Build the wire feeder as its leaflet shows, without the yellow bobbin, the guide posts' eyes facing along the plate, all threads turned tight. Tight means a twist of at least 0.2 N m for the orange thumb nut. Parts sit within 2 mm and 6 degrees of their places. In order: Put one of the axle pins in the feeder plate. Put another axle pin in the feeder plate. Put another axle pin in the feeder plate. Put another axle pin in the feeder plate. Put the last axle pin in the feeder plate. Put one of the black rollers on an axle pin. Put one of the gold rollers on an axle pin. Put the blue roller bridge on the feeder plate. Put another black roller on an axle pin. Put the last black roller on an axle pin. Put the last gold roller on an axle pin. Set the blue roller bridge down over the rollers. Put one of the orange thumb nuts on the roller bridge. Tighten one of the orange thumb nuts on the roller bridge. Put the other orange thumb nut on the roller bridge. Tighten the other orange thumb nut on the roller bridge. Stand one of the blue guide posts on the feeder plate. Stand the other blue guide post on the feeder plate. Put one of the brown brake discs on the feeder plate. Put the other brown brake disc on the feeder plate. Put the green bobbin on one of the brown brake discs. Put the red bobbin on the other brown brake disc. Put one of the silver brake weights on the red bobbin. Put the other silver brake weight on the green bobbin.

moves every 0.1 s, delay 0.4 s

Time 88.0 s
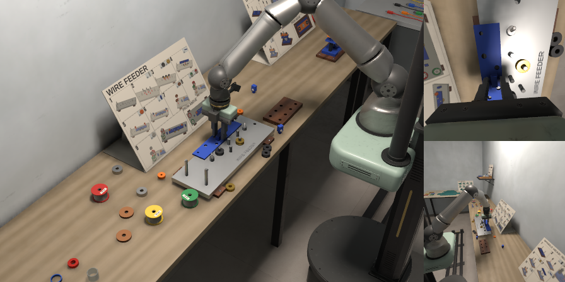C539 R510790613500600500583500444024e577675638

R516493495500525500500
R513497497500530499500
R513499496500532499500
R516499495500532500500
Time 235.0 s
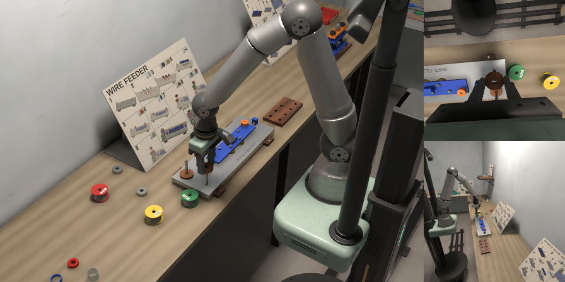C539 R499777558500600500443500418042e557650550

hold
hold
R500506500
R500514500
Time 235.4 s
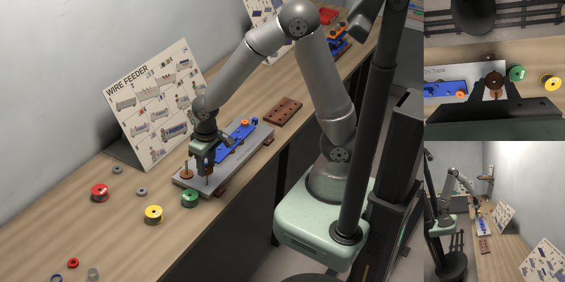C539 R499779558500600500443500418042e556650550

R500521500
R500524500
R500523500
R500519500
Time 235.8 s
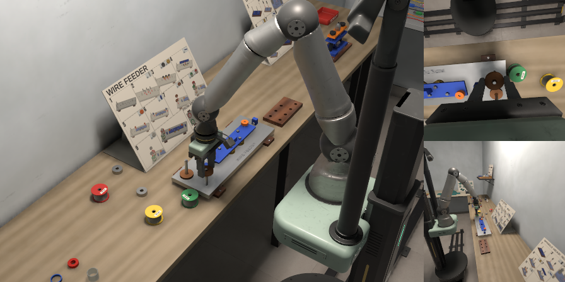C539 R499782558500600500443500418042e554651551

R500512500
R500506500
hold
hold
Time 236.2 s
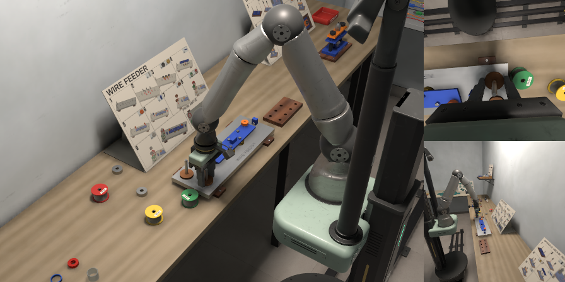C539 R499792558500600500443500418042e546656552

hold
R500500500500500500512
hold
hold
hold
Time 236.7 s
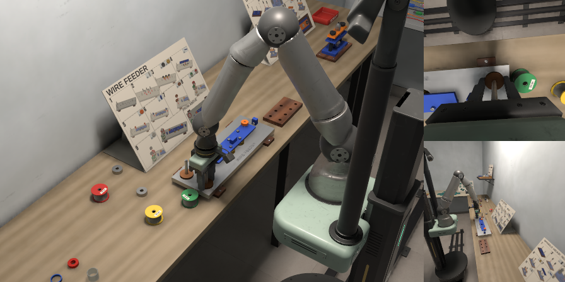C539 R499793558500600500443500418042e544656552

R500495500
R500487500
R500474499
R498461498
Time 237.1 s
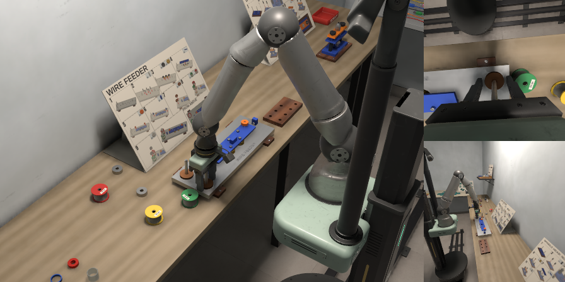C539 R499793558500600500443500418054e544656552

R496460495500506500514
R493471492500516500500
R491484491500524500500
R491492491500529499500
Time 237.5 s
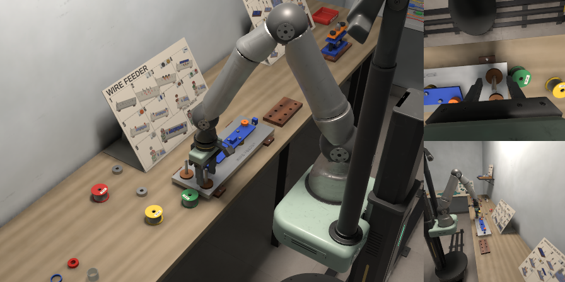C539 R499782557500600500443500418054e553651550

R490496491500532500500
R490498490500532500500
R490500489500532500500
R491502490500532500500
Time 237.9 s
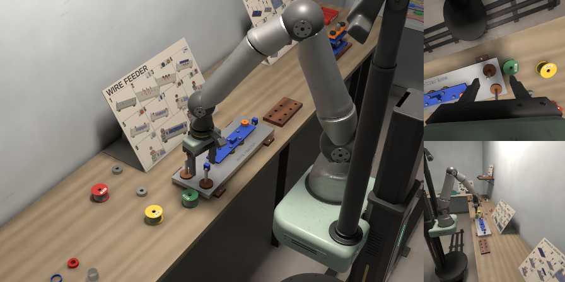C539 R495773554500600500419500441068e558649546

R492504492500532500500
R493505493500532500500
R493512492500525500500
R492523492500512500500
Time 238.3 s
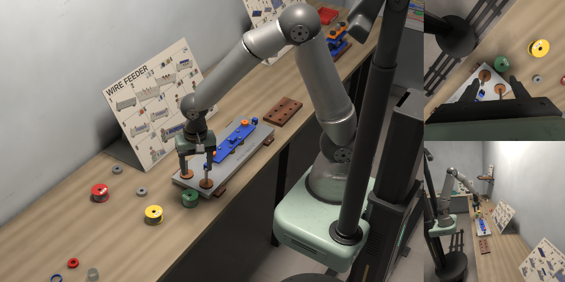C539 R491773549500600500401500486068e555650543

R493528494500503501500
R497525497
R500516499e489506504
R500507500
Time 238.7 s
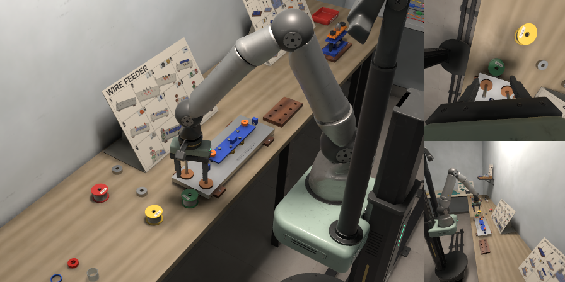C539 R488779546501600500402501521068e548653540

hold
hold
hold
R500507500
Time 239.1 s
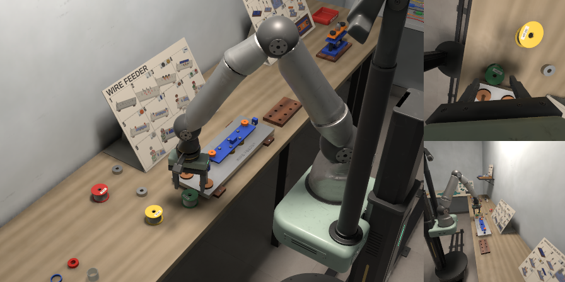C539 R487787545500600500402500521068e543656541

R500514500
R499519500
R500521500
R500522500
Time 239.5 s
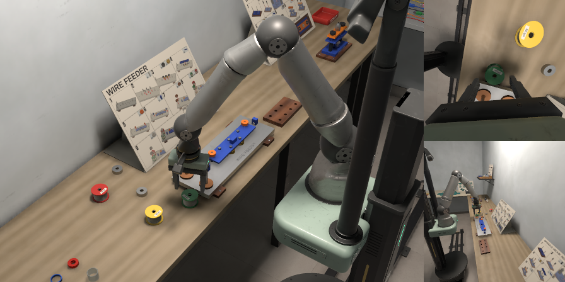C539 R487788545500600500402500521068e542657541

R500519500
R500512499
R500506500
R500502500
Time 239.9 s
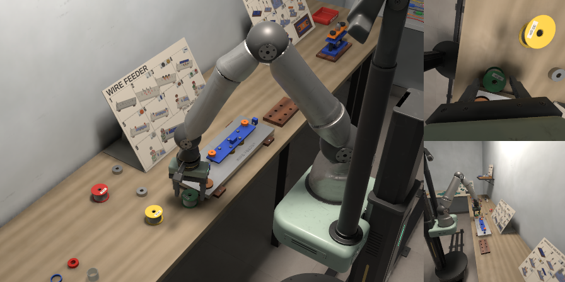C539 R487797545500600500402500521068e535662541

hold
R500500500500500500460
R500500500500500500460
R500500500500500500460
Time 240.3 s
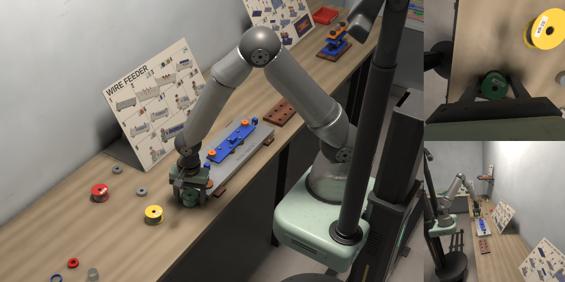C539 R487800545500600500402500521068e533663541

R500500500500500500490
R500500500500500500490
R500500500500500500490
hold
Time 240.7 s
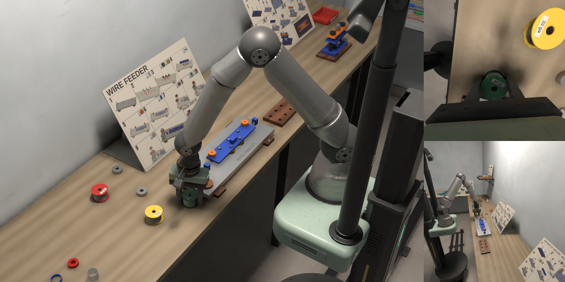C539 R487800545500600500402500521051e533663541

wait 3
R500492500
R500482500
R500467500
R501456501
R505452505
R511456511
R521472522
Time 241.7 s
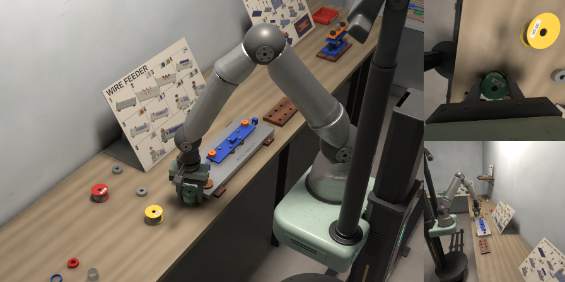C539 R487792545500600500402500521051e538659541

R528488529
R523500524
R514505515
R506504507
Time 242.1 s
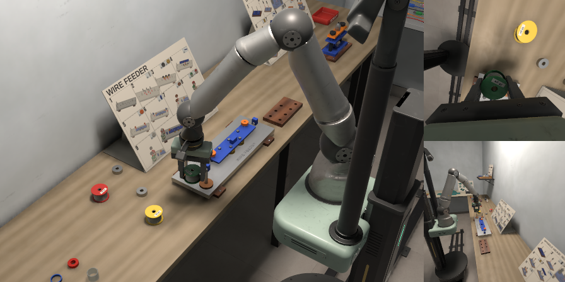C539 R492775550499600500402499521051e554650542

R502502502
hold
hold
hold
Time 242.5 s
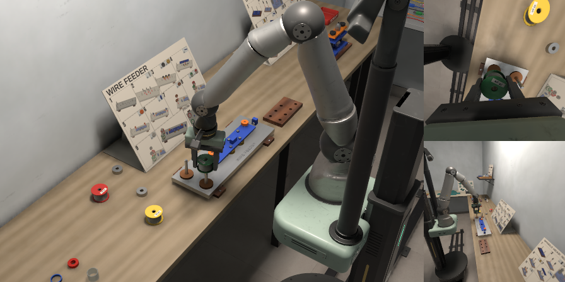C539 R499776558500600500402500521051e558649544

hold
R500500500
R500502500
R499504500
R499505500
R500505500
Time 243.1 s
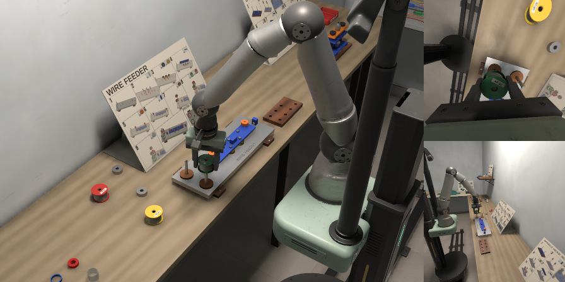C539 R499776558500600500402500521051e558649544

R501505500
R500503500
R500501500
hold
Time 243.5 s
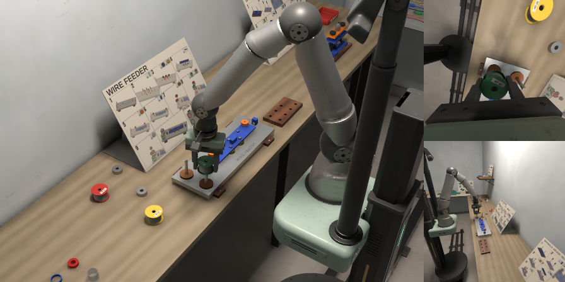C539 R499778558500600500402500521051e556650545

hold
R500505500
R500511500
R500517500
R500521500
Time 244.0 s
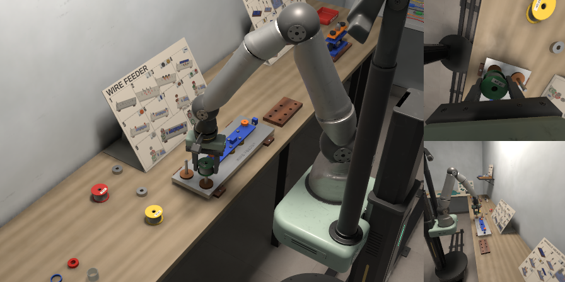C539 R499779558500600500402500521051e555650545

R500520500
R500516500
R500510500
R500505500
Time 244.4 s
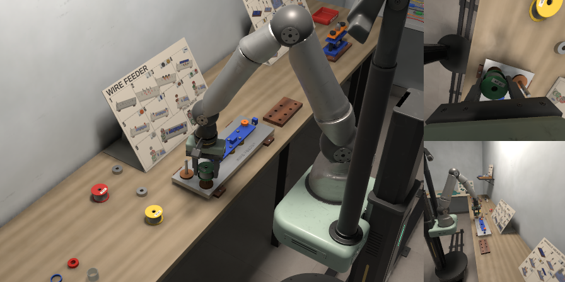C539 R499786558500600500402500521051e549653545

hold
hold
hold
R500500500500500500511
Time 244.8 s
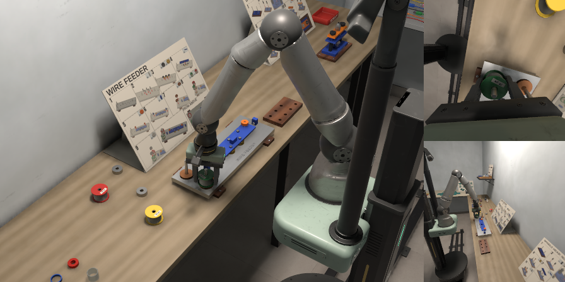C539 R499791558500600500402500521051e545655546

hold
hold
hold
R500495500
R501487500
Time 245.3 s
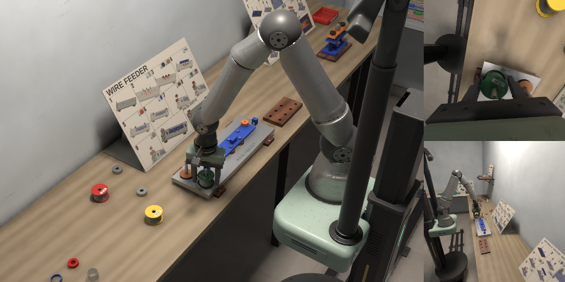C539 R499791558500600500402500521062e545655546

R496478497500500500506
R488471493
R475475489
R461488486
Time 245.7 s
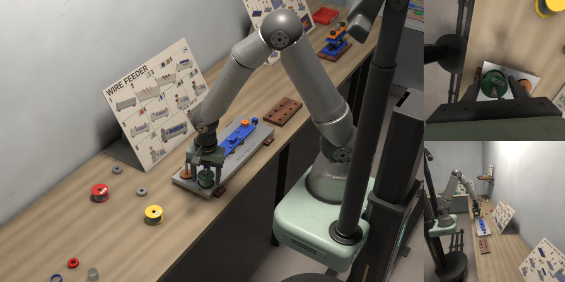C539 R499788558500600500402500521062e547654546

R452498487
R449501491
R448500495
R447500497
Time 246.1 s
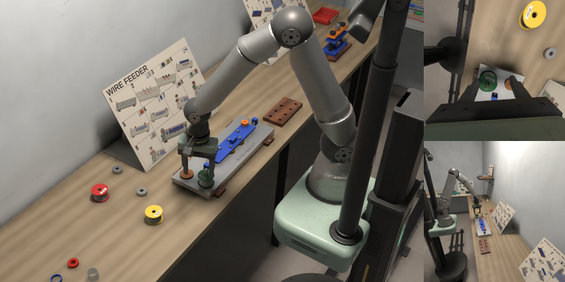C539 R488779553500600500402500521068e548653543

R446500499
R447501500
R447501500
R447500500
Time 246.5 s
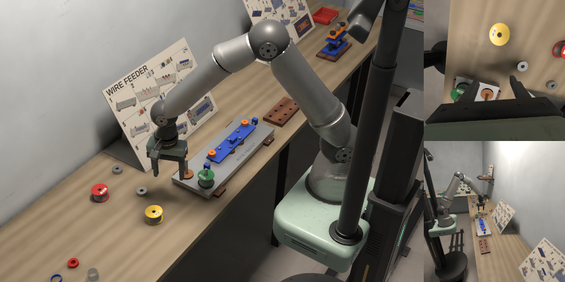C539 R466779551500600500402500521068e534662542

R447500500
R447500501
R452504501
R459509500
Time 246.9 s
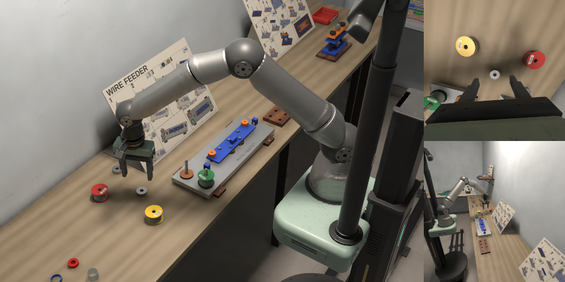C539 R442779551501600500402501521068e520676542

R472514500
R487518500
R497515500
hold
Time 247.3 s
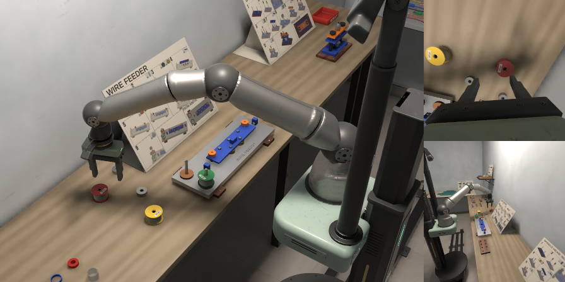C539 R421781551501600500402501521068e507695543

hold
hold
R499507499
R498514499
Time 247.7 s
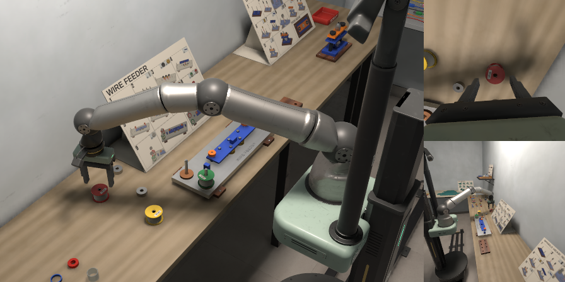C539 R418787552500600500402500521068e504702543

R498520499
R499521499
R500522499
R500520500
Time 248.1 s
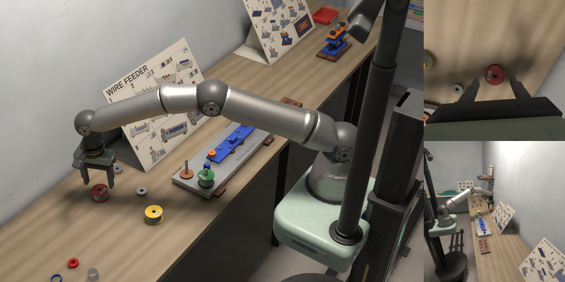C539 R418790551500600500402500521068e504703543

R500513500
R500506500
hold
hold
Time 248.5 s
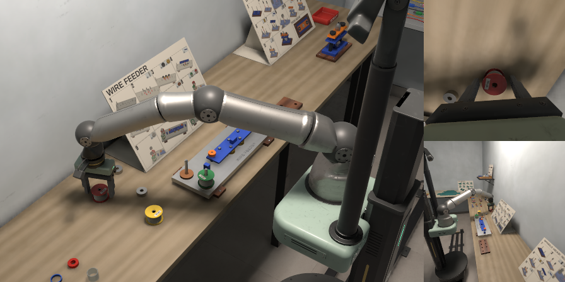C539 R418799551500600500402500521068e502708543

R500500500500500500460
R500500500500500500460
R500500500500500500460
R500500500500500500490
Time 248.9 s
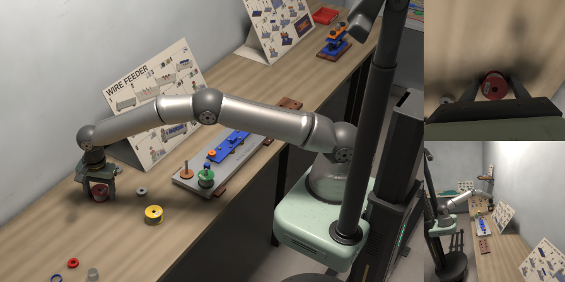C539 R417800551500600500402500521068e502709543

R500500500500500500490
R500500500500500500490
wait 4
R506494502
R514487504
R527480508
R540477511e524449508
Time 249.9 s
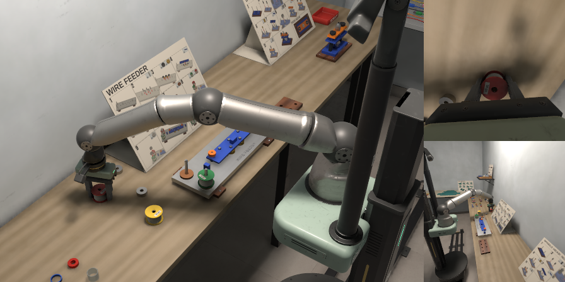C539 R417800551500600500402500521050e502709543

R547476513e529448509
R548477513
R548478513
R549478514
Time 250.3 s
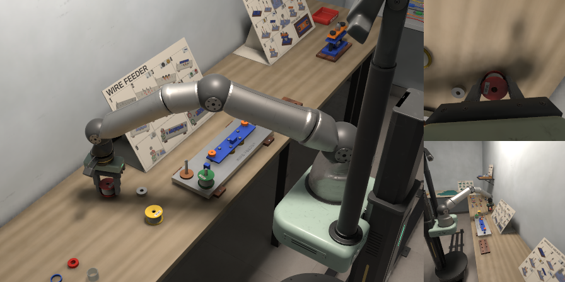C539 R429793554499600500402499521050e509692545

R549479514
R548478514
R547478514
R547479514
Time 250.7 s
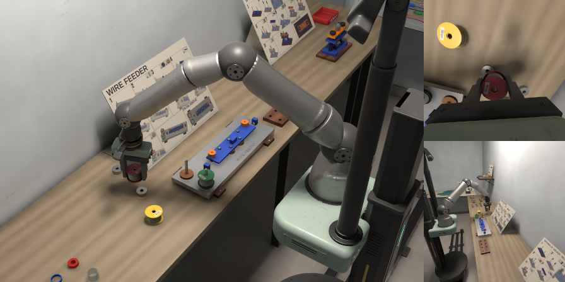C539 R450783560499600500402499521050e524672547

R545484513
R540491511
R526503507
R512512504
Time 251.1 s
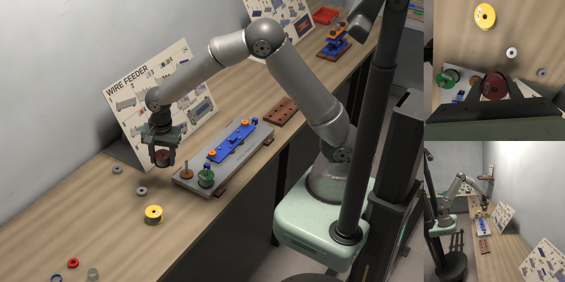C539 R471774565499600500402499521050e540659548

R503511502
hold
hold
hold
